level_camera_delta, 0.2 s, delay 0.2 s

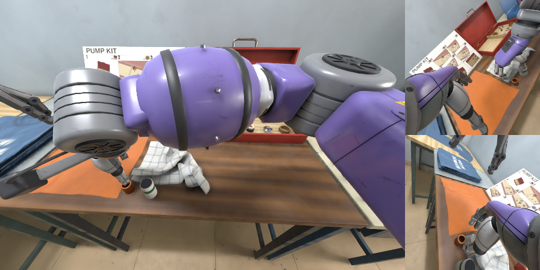R -196 274 180, 0 100 -1, -74 0 67, 44, tips 15 17 124, 24 76 125, 6 76 126, -10 40 66. L -356 163 186, 0 100 0, -47 0 -89, 96, tips 15 12 123, 21 -106 124, 4 -106 125, -13 -107 122. Base. Head 3 41. Camera 1157, 0 66 75, 100 0 0

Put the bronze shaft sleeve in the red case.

R497534499500500500493t500502500i500498500m500497500r499500500 L500500500
